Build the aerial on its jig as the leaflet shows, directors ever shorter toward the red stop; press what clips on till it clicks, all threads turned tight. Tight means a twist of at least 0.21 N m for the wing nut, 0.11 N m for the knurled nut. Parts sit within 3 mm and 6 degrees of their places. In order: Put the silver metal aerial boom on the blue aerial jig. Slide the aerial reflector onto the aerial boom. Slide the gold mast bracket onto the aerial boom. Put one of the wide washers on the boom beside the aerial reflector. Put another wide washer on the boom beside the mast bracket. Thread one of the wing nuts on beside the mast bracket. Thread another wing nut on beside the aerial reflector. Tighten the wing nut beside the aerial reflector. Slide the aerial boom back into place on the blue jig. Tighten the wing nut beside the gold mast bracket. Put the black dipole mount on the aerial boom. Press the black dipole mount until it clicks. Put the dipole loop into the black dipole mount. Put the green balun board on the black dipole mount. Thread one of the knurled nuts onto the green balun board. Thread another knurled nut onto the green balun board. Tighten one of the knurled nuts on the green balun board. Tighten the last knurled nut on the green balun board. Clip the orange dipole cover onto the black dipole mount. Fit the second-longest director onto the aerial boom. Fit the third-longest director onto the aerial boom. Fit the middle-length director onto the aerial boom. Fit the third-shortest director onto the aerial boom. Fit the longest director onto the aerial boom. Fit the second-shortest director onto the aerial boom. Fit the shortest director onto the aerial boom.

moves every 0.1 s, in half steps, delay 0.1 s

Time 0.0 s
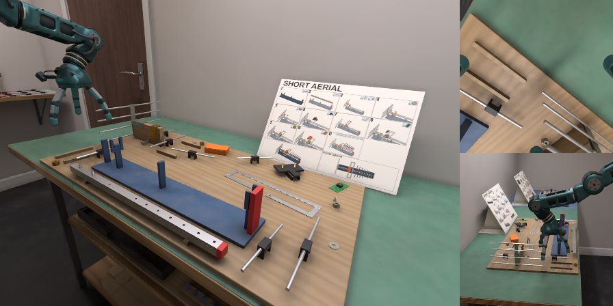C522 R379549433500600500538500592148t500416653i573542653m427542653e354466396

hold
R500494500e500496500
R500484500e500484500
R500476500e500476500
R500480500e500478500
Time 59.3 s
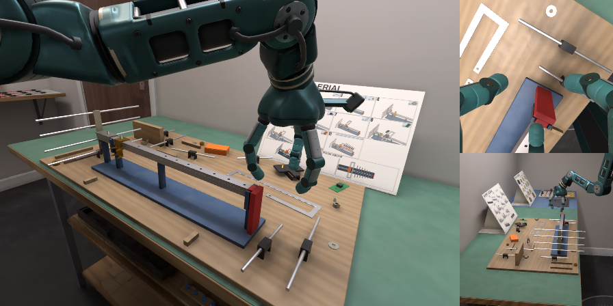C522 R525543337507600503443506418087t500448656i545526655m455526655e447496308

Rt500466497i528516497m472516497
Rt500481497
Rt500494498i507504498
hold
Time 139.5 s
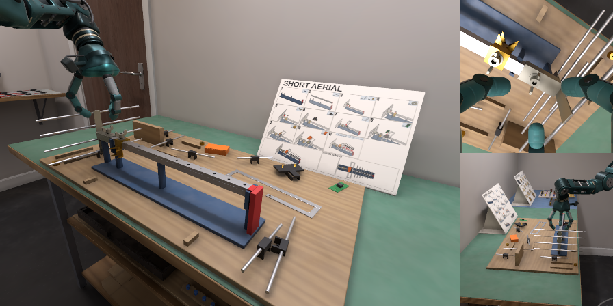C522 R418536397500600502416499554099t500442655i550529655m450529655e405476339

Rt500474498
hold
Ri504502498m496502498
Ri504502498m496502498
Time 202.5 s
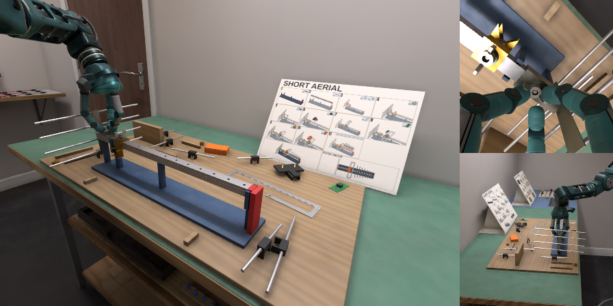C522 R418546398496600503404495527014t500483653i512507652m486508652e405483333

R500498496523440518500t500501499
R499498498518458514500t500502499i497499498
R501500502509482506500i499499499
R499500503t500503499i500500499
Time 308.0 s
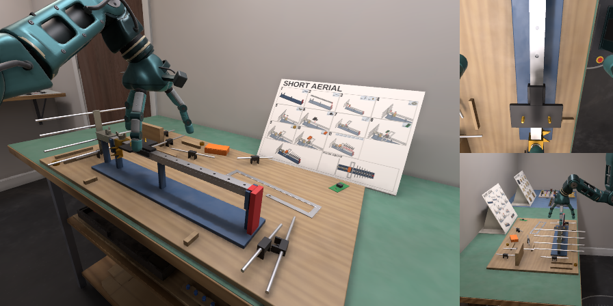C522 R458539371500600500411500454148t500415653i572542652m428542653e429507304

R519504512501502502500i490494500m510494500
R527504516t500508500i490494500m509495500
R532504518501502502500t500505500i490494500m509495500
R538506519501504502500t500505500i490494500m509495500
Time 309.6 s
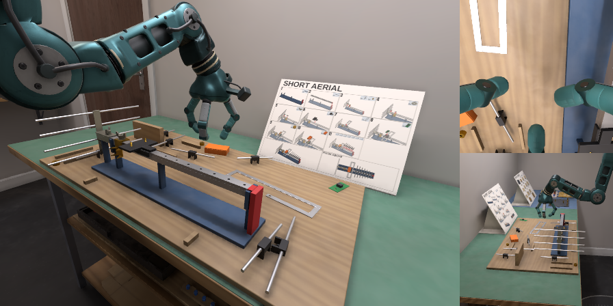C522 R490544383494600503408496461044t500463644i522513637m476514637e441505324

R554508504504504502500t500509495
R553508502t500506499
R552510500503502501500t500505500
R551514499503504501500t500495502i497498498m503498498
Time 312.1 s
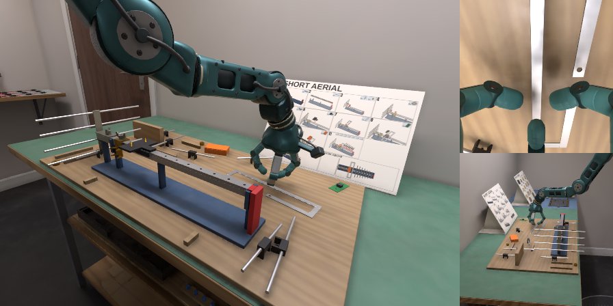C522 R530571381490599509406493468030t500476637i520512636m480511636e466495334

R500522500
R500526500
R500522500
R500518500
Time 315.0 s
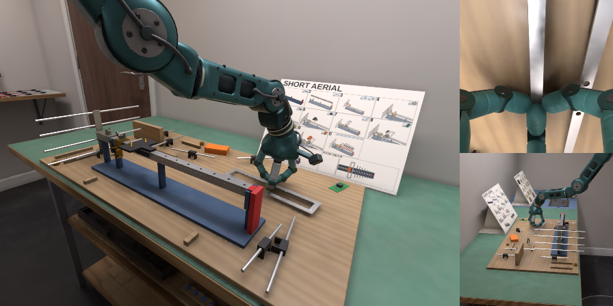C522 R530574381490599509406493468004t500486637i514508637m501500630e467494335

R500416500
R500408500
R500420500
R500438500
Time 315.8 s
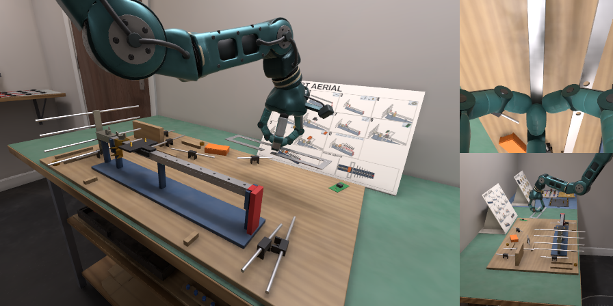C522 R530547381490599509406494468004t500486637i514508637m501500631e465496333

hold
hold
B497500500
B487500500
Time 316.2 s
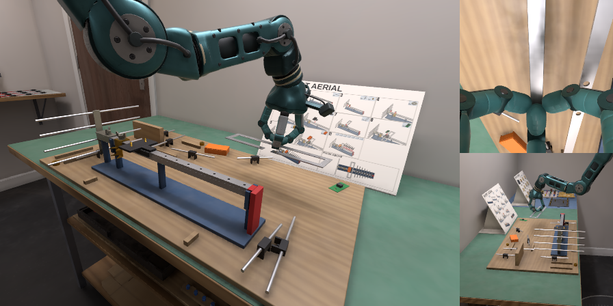C522 R530547381490599509406493468004t500486637i514508637m501500631e465496332

B473500500
B460500500
B449500500
B441500500
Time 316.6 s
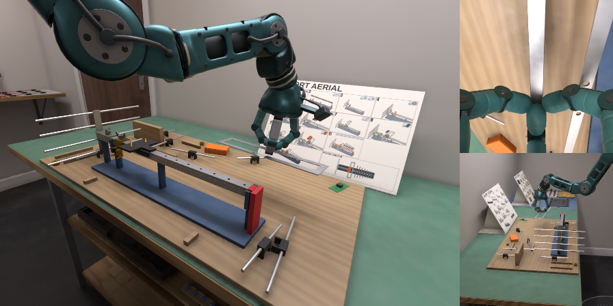C522 R521547369490599509406493468004t500486637i514508637m501500631e456496320

B436500500
R500500500500502500500 B435500500
B439500500
B446500499
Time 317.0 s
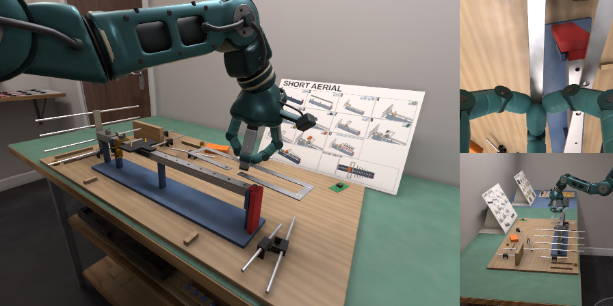C522 R506547346490599509405493469004t500486637i514508637m501500631e442496298

B455500499
B466500500
B480500500
hold
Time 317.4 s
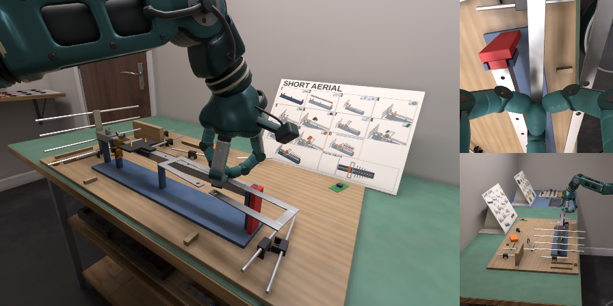C522 R498547334490599510405494469004t500486637i514508637m501500631e434496287

hold
hold
hold
hold
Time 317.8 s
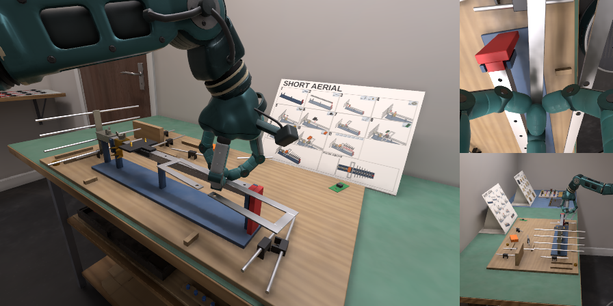C522 R499548334490599509405493469004t500486637i514508637m501500631e433496286

hold
hold
hold
hold
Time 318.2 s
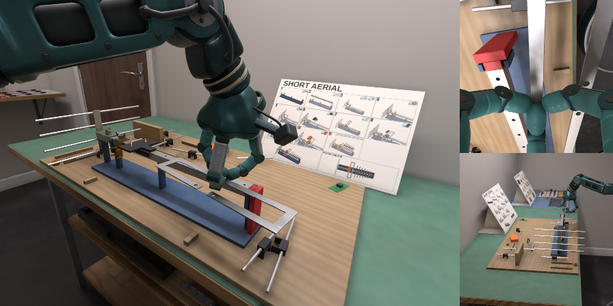C522 R498547334490599509405493469004t500486637i514508637m501500631e433496286

R497500507500504500500
R491498513497510499500
R485496521496518498500
R479494530496524498500
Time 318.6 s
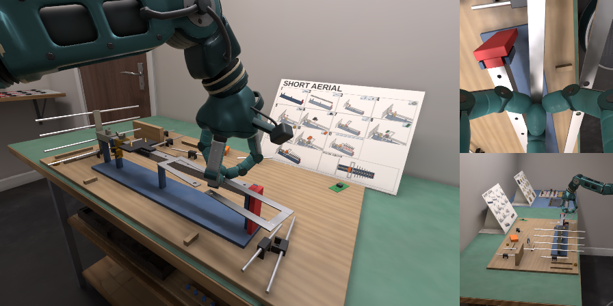C522 R497547336491599509403493476004t500486637i514508637m501500631e432496288

R474496538494530499500
R473496543494534499500
R471494544496536498500
R469494541496536498500
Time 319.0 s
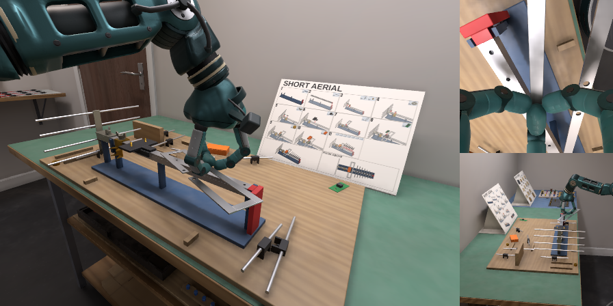C522 R491546345494600507400494499004t500486637i514508637m501500631e430494294

R468494539496536498500
R466494540498536497500
R466496540498536497500
R465496538498534497500
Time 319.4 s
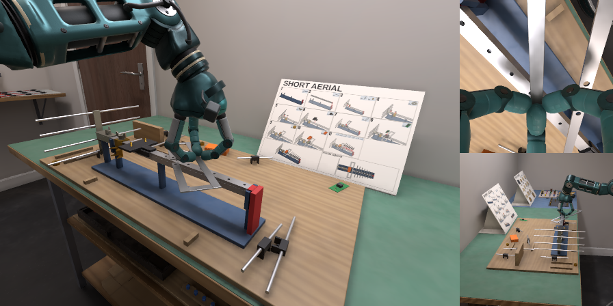C522 R485545351498600507402497522004t500486637i514508637m501500631e429493299

R465494538498534497500
R462494538499536498500
R461494536501536497500
R461494536501536497500
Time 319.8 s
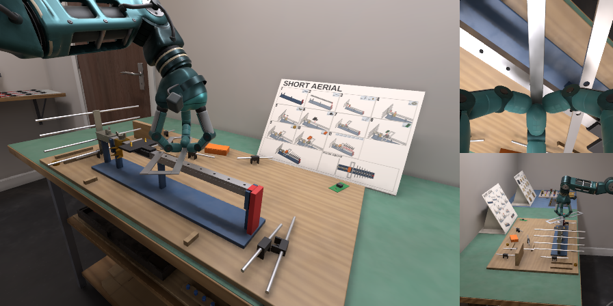C522 R476544360503600506413499549004t500486637i514508637m501500631e426488308

R460494534501536497500
R460494534502536496500
R459496533503534498500
R457496534503534498500
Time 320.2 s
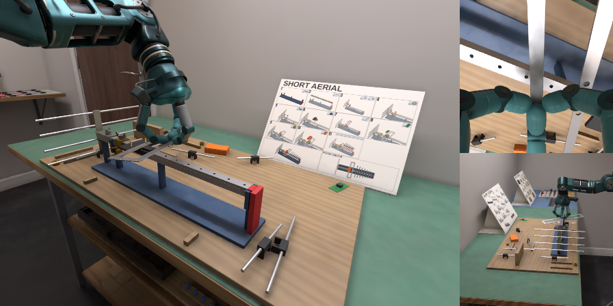C522 R468543367507600506428500569004t500486637i514508637m501500631e424483316

R458494531503534498500
R459496528505534497500
R465502524504530500500
R471508518504524500500
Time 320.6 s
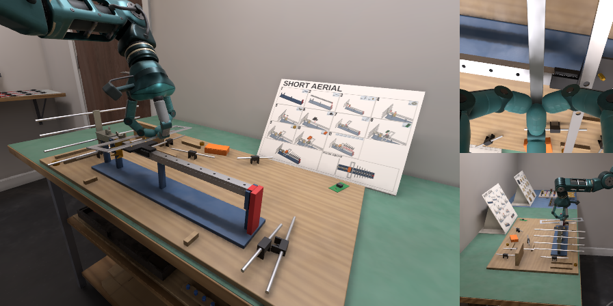C522 R460543372511599507445500583004t500486637i514508637m501500631e422479321

R482516513502516499500
R488522507502508499500
R495514503
R497508499501500502500
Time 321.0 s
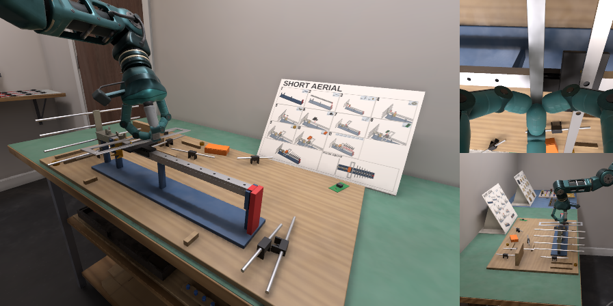C522 R457546375512599508453499588004t500486637i514508637m501500631e421475325

hold
hold
R502502499503502501500
R501506497504502500500
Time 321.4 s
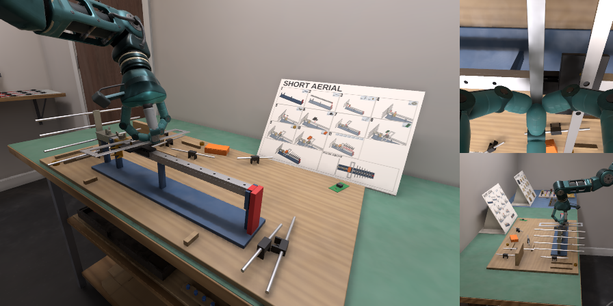C522 R457546375511599508453498588004t500486637i514508637m501500631e421475325

hold
hold
R501500502
R501502502
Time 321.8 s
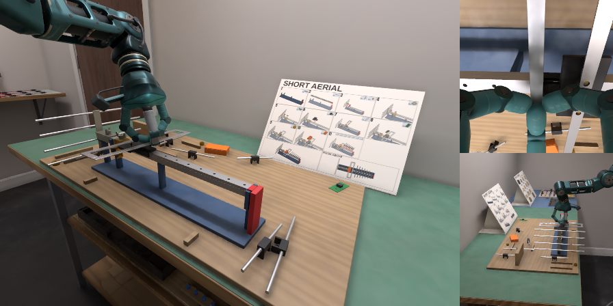C522 R457547375512599510454496589004t500486637i514508637m501500630e420477324

R499502503
hold
R497500499
hold
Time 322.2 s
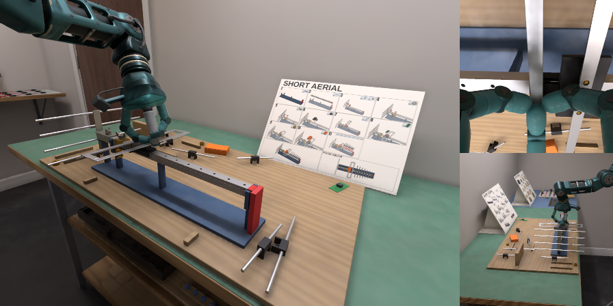C522 R457548375512599510454497589004t500486637i514508637m501500631e420476324

R499502498
R502502499
R502502499
R502502499
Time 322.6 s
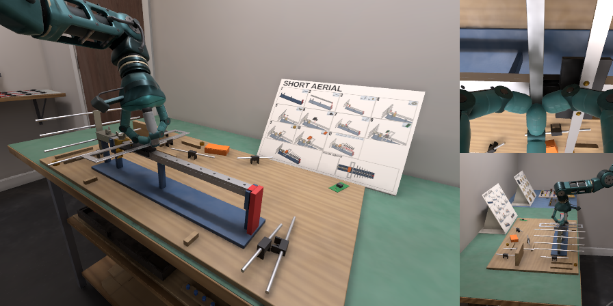C522 R457548375512599510454497589004t500486637i514508637m501500631e420477324

R500504500
R500504500
hold
hold
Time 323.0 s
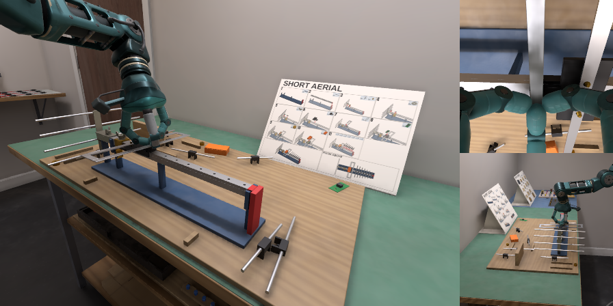C522 R457549375512599510454496589004t500486637i514508637m501500630e420476324

R500500500
hold
hold
R500504500
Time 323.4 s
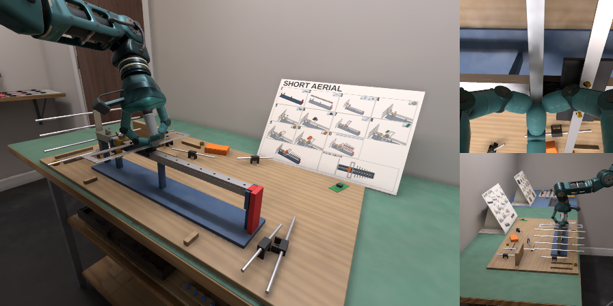C522 R457549375512599510454496589004t500486637i514508637m501500630e420476324

R500508500t500507495i491496494
Rt500502499i497499499m500500499
Rt500499500i501500500m499500500
Rt500498500i501501500m499501500
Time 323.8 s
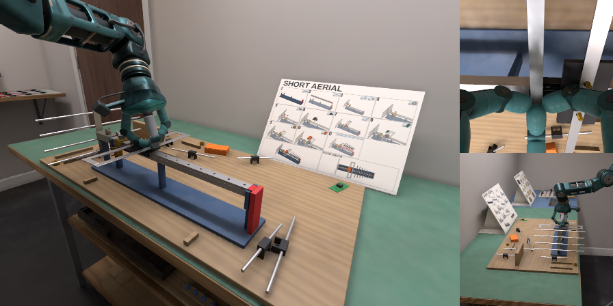C522 R457550375512599510454496589004t500485637i513508637m501500630e421476324

Rt500498500i502501500m498501500
Rt500495500i505503500m490506503
Rt500492500i508504500m483510505
Rt500495500i505503500m484509505
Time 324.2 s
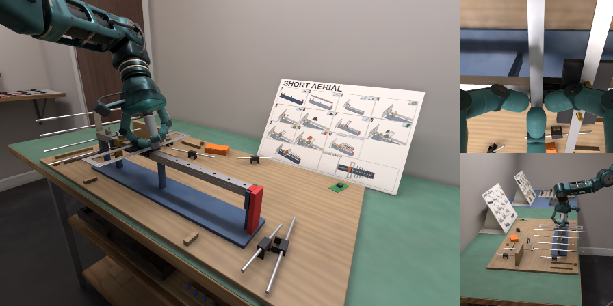C522 R457550375512599510454496589013t500481637i516509636m495503632e421476324

Rt500498499i505503500
hold
Ri504503502m498501501
hold
Ri505503502
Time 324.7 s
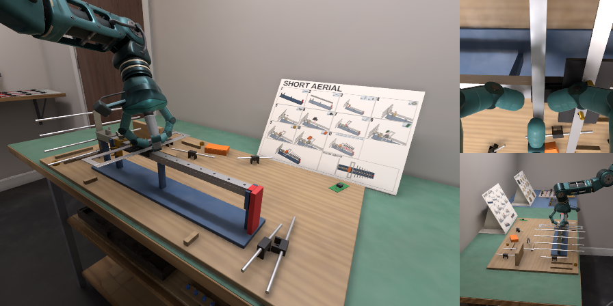C522 R457550375512599510454496589028t500478636i519511636m481511636e421476324

Ri505503502
hold
Ri505503502
hold
R496498500i505503502
R498480501
R509458499498494501500t500497500i508505502m497502500
R542442495494484499500t500491500i509505500m492505500
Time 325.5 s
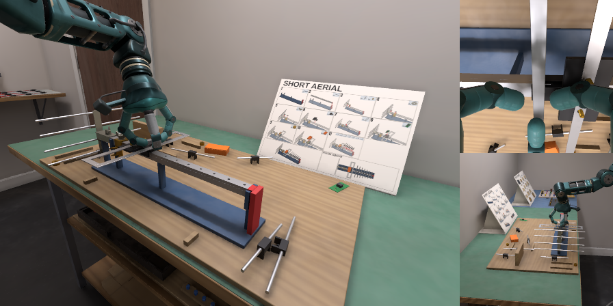C522 R457548375511599510454496589030t500478636i522513637m481511636e421476324

R575436491492472498500t500491500i505503500m491505500
R600436487492464498500i501501499
R610440481491458501500
R615444473491458501500i499499499
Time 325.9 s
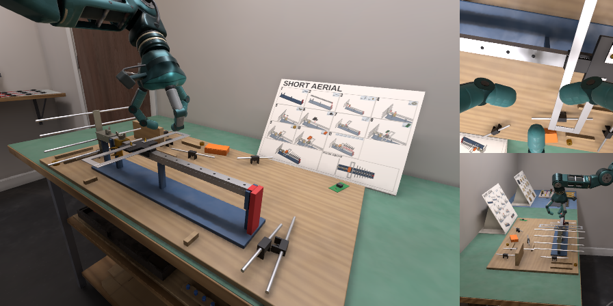C522 R473534373510599507436501577048t500468636i529517637m473516637e429473323

R613442470493458500500
R610444464493458500500
R608444458493458500500
R607444452494460501500
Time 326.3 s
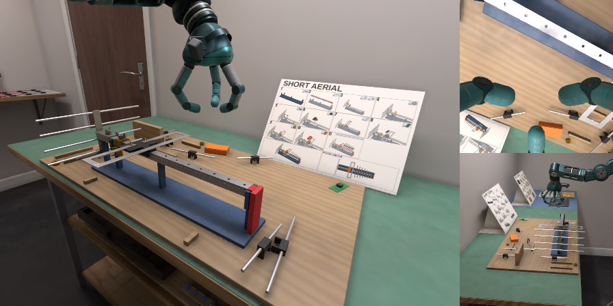C522 R497522366507600504416504554049t500468636i528516636m472516637e441469319

R605446449494460501500
R604446444495460503500
R601448439495460503500
R598446434497462502500
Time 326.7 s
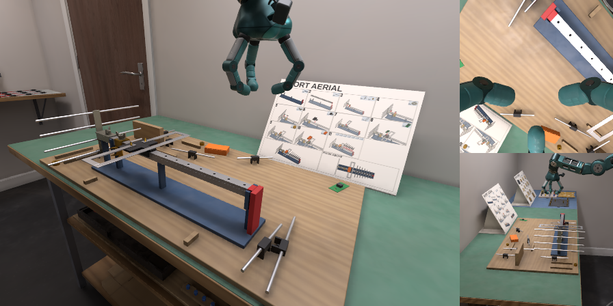C522 R519511356504600501404504527049t500468636i528516636m472516637e454462313

R594448432498462504500
R589450431499464503500
R579454434499468503500
R561464443499474503500
